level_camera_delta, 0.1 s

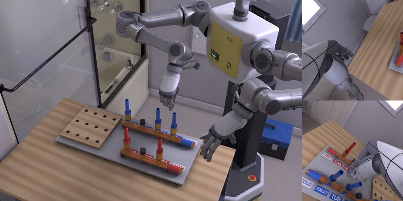R 79 1004 1150, 0 100 0, -41 0 -91, 0, tips 18 45 134, 18 55 136, 7 49 68, -11 47 60. L 228 927 855, 0 100 0, 86 0 52, 104, tips 9 10 133, 25 -112 135, 6 -113 135, -11 -113 131. Base. Camera 1230, 0 64 76, 100 0 0

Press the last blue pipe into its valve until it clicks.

R514511494500500500501t503513495i503487495m500500498r500500499 L500500500500500500500 B500500500
